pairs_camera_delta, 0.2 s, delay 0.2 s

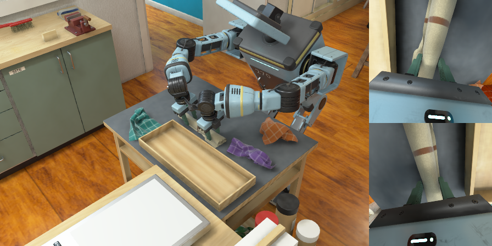R 29 -17 1672, 28 69 67, -72 61 -33, 40. L 125 48 1580, 18 64 75, 73 -60 33, 41. Base. Camera 1890, -6 -79 -62

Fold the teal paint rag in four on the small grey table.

R: position x=+0 y=+0 z=+0 rotation rx=-1.6 ry=-0.7 rz=+1.7 grip=+4 | L: position x=+0 y=+0 z=-1 rotation rx=-1.2 ry=-0.5 rz=+1.4 grip=+4
